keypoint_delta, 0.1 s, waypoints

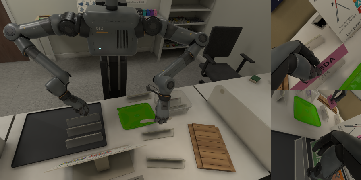R -281 722 564, 0 100 1, 97 0 -24, 43, tips 16 17 124, 26 77 125, 6 76 125, -13 40 66. L 170 675 497, -5 98 18, -5 -18 98, 0, tips 17 -41 124, 24 -55 125, 6 -53 125, -13 -52 121. Base. Camera 814, 5 68 73, 100 -7 0

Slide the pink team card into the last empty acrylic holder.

R497497499517501525486500469t500500500i500500500m500500500r500500500 L432500508502502496502501496t502488496i500505498m500504498r500501500
